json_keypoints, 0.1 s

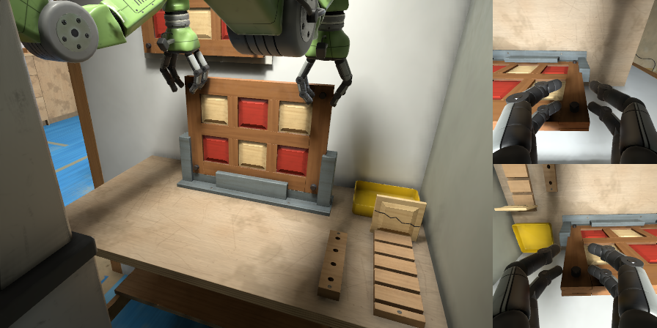R 531 -247 315, 14 1 -99, 0 100 1, 39, tips 19 -28 147, 18 27 147, -18 28 146, -18 -28 146. L 533 115 316, 14 0 -99, 2 100 0, 39, tips 18 28 147, 18 -27 147, -18 -29 146, -18 29 146. Base. Camera -221 -331 470, 86 31 -41, 34 -94 1
{"right": {"points": [514.0, -247.9, 433.5, 531.3, -276.3, 314.5, 531.0, -217.6, 314.9], "thumb": [18.7, -27.9, 146.8], "index": [18.4, 26.9, 146.6], "middle": [-18.4, 27.8, 146.0], "ring": [-18.4, -27.9, 145.9]}, "left": {"points": [516.1, 115.2, 434.7, 533.6, 144.7, 316.0, 532.6, 86.1, 315.8], "thumb": [18.4, 27.7, 146.7], "index": [18.4, -27.0, 146.5], "middle": [-18.4, -28.8, 145.9], "ring": [-18.4, 28.8, 145.8]}, "base": [0.0, 0.0, 0.000]}

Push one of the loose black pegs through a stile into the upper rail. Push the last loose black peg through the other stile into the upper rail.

{"right": {"points": [503.2, -255.7, 434.8, 518.8, -284.5, 315.5, 519.1, -224.8, 316.1], "thumb": [18.7, -28.3, 146.8], "index": [18.4, 27.6, 146.5], "middle": [-18.4, 28.8, 147.0], "ring": [-18.4, -29.9, 146.9]}, "left": {"points": [505.8, 122.2, 435.2, 520.8, 152.5, 316.3, 520.3, 92.9, 316.0], "thumb": [18.4, 28.1, 146.7], "index": [18.4, -28.4, 146.4], "middle": [-18.4, -28.8, 146.9], "ring": [-18.4, 29.8, 146.8]}, "base": [-0.1, 0.0, 0.000]}
